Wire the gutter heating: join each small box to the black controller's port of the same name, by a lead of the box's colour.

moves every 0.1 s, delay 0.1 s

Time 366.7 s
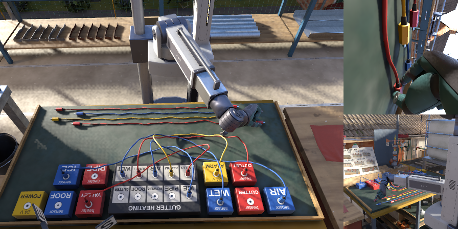C550 R592706411579561492508503600000t515541621i516563622m507532571r492528565l483531557e543670409

R499497498
R499495499t502524488i505471489m500500499r500500498l501500500
R498492499t500516493i503480494m500500498r500500497l500500499
R497489499t500513495i502483495
R497487499r499501498
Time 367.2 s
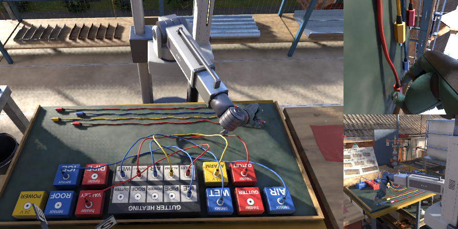C550 R592703410579561492508503600000t515539621i516563622m507532570r492528563l483531556e542667409

R497489499l501500501
R498494499t501516493i502485496
hold
hold
hold
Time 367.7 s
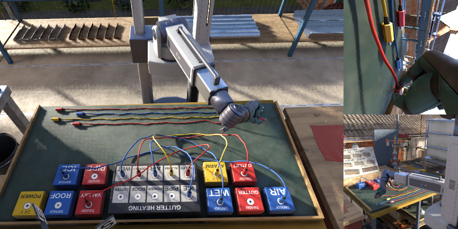C550 R591700410579561492508503600000t514539622i516563622m507532569r492529563l483531556e542665409

R494488497500502500500
R490474493500505500500
R488465486500510500500
R489460479500516500500t502517493i503482495m500500501
R489457473500522500500t503520491i504478493
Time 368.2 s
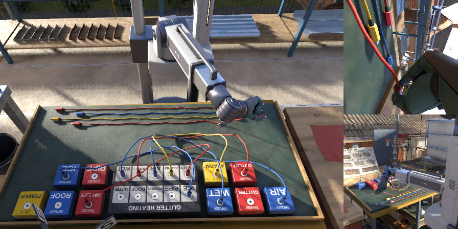C550 R587688405577561483519503598000t514539622i516563622m507532569r492529563l483531556e536653409

R487458468500526500500t503524488i504475491
R484463466500527501500t503527486i504471489
R481468465500527501500t504530483i502469486
R479473464501528502500t508533481i501466484
R477478465501528502500
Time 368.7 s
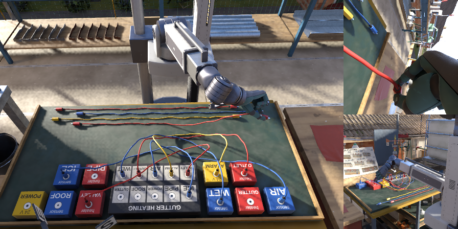C550 R579668386559564450562504578000t510540621i519561622m507532570r492529563l483531556e527636411

R475483466502528502500t512533481
R472487467503528503500i506467485
R469490467503528503500
R468492469504528503500
R467494470505528503500
